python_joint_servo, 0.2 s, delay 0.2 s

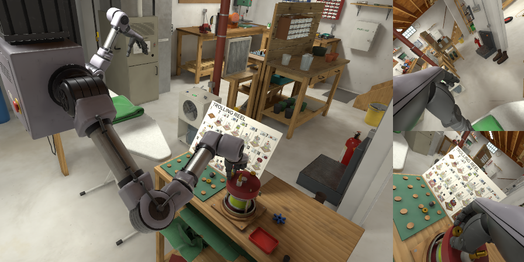R joints -2 51 115 54 -65 -6, 476 -419 160, 4 -3 -100, 91 42 3, 24, tips 15 27 124, 22 66 126, 5 66 126, -11 41 64, -27 38 58. L joints 53 27 97 28 -112 3, 593 425 416, 0 0 -100, -100 0 0, 96, tips 15 12 123, 26 -105 124, 5 -106 125, -16 -106 122, -40 -102 103. Torso joints 804. Base. Camera -188 -869 805, 61 61 -51, 73 -68 7
right.servo_j([-0.034, 0.888, 2.000, 0.948, -1.131, -0.112])
right.gripper.move(0.024)
right.move_thumb(0.015, 0.027, 0.124)
right.move_index(0.022, 0.066, 0.126)
right.move_middle(0.005, 0.066, 0.126)
right.move_ring(-0.011, 0.041, 0.064)
right.move_little(-0.027, 0.038, 0.058)
left.servo_j([0.924, 0.473, 1.689, 0.492, -1.953, 0.058])
left.gripper.move(0.096)
left.move_thumb(0.015, 0.012, 0.123)
left.move_index(0.026, -0.105, 0.124)
left.move_middle(0.005, -0.106, 0.125)
left.move_ring(-0.016, -0.106, 0.122)
left.move_little(-0.040, -0.102, 0.103)
torso.move(0.804)
base.move(0.000, 0.000, 0.000)

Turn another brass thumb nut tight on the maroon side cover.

right.servo_j([-0.066, 1.019, 1.965, 1.299, -1.006, -0.843])
right.gripper.move(0.018)
right.move_thumb(0.016, 0.033, 0.123)
right.move_index(0.022, 0.063, 0.124)
right.move_middle(0.005, 0.063, 0.124)
right.move_ring(-0.011, 0.040, 0.066)
right.move_little(-0.027, 0.038, 0.059)
